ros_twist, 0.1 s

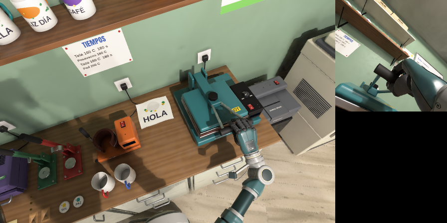R 360 -517 234, 96 -1 -27, 27 -1 96, 0, tips 14 36 123, 21 48 122, 4 49 123, -13 49 121, -29 56 110. Camera 79 -231 951, 52 -7 -85, -33 -94 -12

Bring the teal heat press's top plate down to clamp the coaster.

twist: {linear: {x: -0.014, y: -0.002, z: -0.079}, angular: {x: -0.03, y: -0.15, z: 0.04}}
gripper: {position: 0.000}
thumb: {thumb_x: 0.000, thumb_y: 0.000, thumb_z: 0.000}
index: {index_x: 0.000, index_y: 0.000, index_z: 0.000}
middle: {middle_x: 0.000, middle_y: 0.000, middle_z: 0.000}
ring: {ring_x: 0.000, ring_y: 0.000, ring_z: 0.000}
little: {little_x: 0.000, little_y: 0.000, little_z: 0.000}
